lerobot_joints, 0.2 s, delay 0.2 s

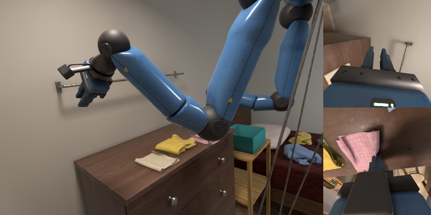R joints -13 1 104 9 -102 24, 436 -99 212, 2 17 -99, -16 -97 -17, 3. L joints 52 19 122 35 -94 -130, 494 542 508, 81 12 -58, 59 -15 79, 22. Torso joints 843. Base. Camera -78 763 558, 70 -69 -18, -71 -70 -10
{"right_j1.pos": -12.7, "right_j2.pos": 0.9, "right_j3.pos": 104.2, "right_j4.pos": 9.4, "right_j5.pos": -101.5, "right_j6.pos": 24.0, "right_grip.pos": 3, "left_j1.pos": 52.2, "left_j2.pos": 18.5, "left_j3.pos": 122.2, "left_j4.pos": 34.7, "left_j5.pos": -94.3, "left_j6.pos": -129.7, "left_grip.pos": 23, "t1.pos": 842.7, "forward.pos": 0.0, "left.pos": 0.0, "turn_left.pos": 0.0}

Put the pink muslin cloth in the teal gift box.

{"right_j1.pos": -12.9, "right_j2.pos": 1.5, "right_j3.pos": 106.6, "right_j4.pos": 9.7, "right_j5.pos": -104.3, "right_j6.pos": 24.5, "right_grip.pos": 5, "left_j1.pos": 52.2, "left_j2.pos": 18.5, "left_j3.pos": 122.2, "left_j4.pos": 34.7, "left_j5.pos": -94.3, "left_j6.pos": -129.7, "left_grip.pos": 23, "t1.pos": 842.8, "forward.pos": -0.1, "left.pos": 0.0, "turn_left.pos": 0.0}
